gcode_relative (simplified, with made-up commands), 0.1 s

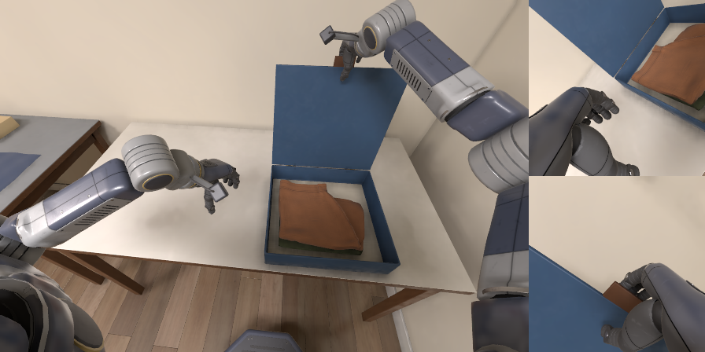R 786 -164 1258, 37 0 -93, 93 0 37, 34, tips 15 22 124, 20 71 125, 4 72 125, -12 72 122, -28 74 109. L 428 140 1082, 0 0 -100, -91 42 0, 76, tips 15 -1 125, 21 -93 125, 4 -92 125, -12 -93 121, -27 -93 108. Base. Head 5 48. Camera 114 8 1522, 66 6 -75, 9 -100 0

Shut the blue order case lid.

T1 G91 G1 X0.0 Y0.0 Z0.0 A0.0 B0.0 C0.0 S33.9
T2 G91 G1 X0.0 Y0.0 Z0.0 A0.0 B0.0 C0.0 S76.6
M100 (base) -4.2 0.0 0.0
